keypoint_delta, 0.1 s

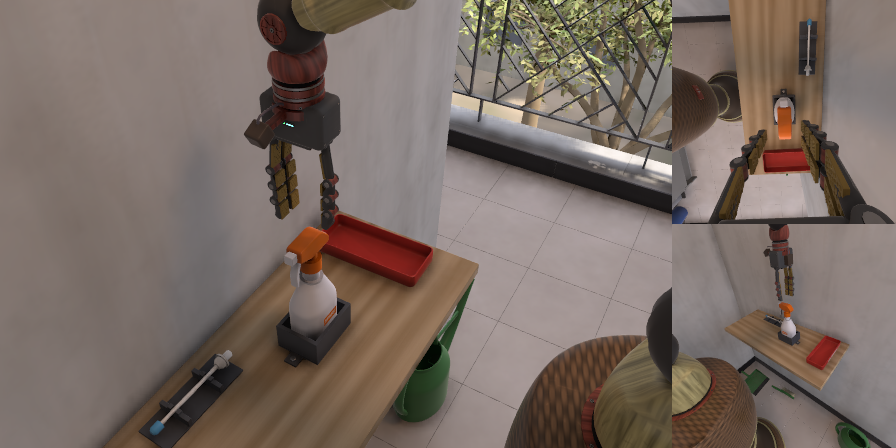R -54 575 704, 0 100 1, -85 0 53, 55. Base. Camera 1715, -1 65 76, 100 2 0

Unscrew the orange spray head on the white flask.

R501526502498500497499500498 B500500500
